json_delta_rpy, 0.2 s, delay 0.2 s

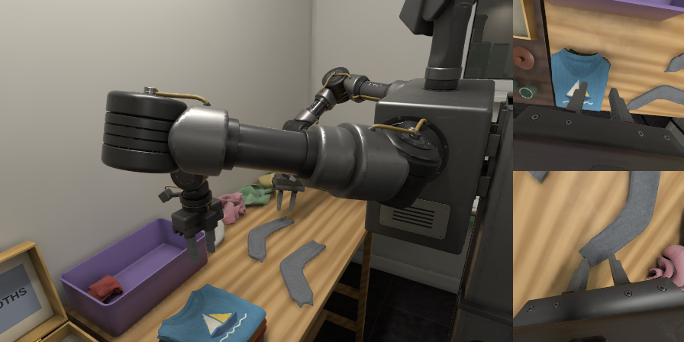R 520 -181 67, 9 19 -98, 70 69 20, 36. L 453 327 202, 0 0 -100, -9 -100 0, 40. Base. Camera -29 792 662, 53 -76 -37, -83 -55 -4

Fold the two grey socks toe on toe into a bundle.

{"right": {"position": {"x": -5.8, "y": 3.4, "z": 6.9}, "rotation": {"roll": -0.9, "pitch": 0.7, "yaw": -3.2}}, "left": {"position": {"x": -3.6, "y": -7.6, "z": -1.3}, "rotation": {"roll": 0.0, "pitch": 0.0, "yaw": 7.3}}}
